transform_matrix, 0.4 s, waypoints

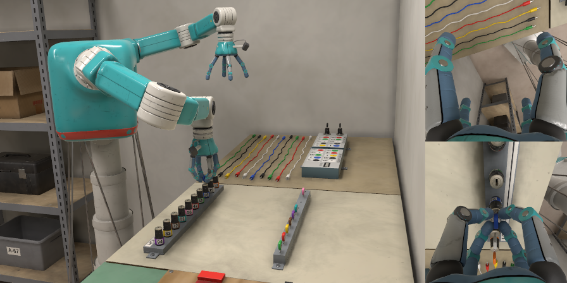R 315 -280 76, -1 0 -100, -34 94 0, 14, tips 0 -14 121, 14 0 121, 0 13 120, -13 0 120. L 459 108 342, 0 0 -100, 0 -100 0, 126, tips 0 73 123, 73 0 123, 0 -73 123, -73 0 123. Base. Camera 185 -1582 498, 12 97 -23, 99 -13 -5
right matrix: -0.941 -0.339 -0.013 0.315 -0.338 0.941 -0.005 -0.280 0.014 0.000 -1.000 0.076; gripper: 0.014; thumb: 0.000 -0.014 0.121; index: 0.014 0.000 0.121; middle: 0.000 0.013 0.120; ring: -0.013 0.000 0.120
left matrix: 1.000 0.000 -0.002 0.459 0.000 -1.000 0.000 0.108 -0.002 0.000 -1.000 0.342; gripper: 0.126; thumb: 0.000 0.073 0.123; index: 0.073 0.000 0.123; middle: 0.000 -0.073 0.123; ring: -0.073 0.000 0.123
base: 0.000 0.000 0.000

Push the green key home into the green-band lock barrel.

right matrix: -0.941 -0.339 -0.013 0.317 -0.339 0.941 -0.005 -0.286 0.014 -0.001 -1.000 0.100; gripper: 0.034; thumb: 0.000 -0.022 0.123; index: 0.023 0.000 0.123; middle: 0.000 0.023 0.123; ring: -0.023 0.000 0.123
left matrix: 1.000 0.000 -0.001 0.459 0.000 -1.000 0.000 0.108 -0.001 0.000 -1.000 0.341
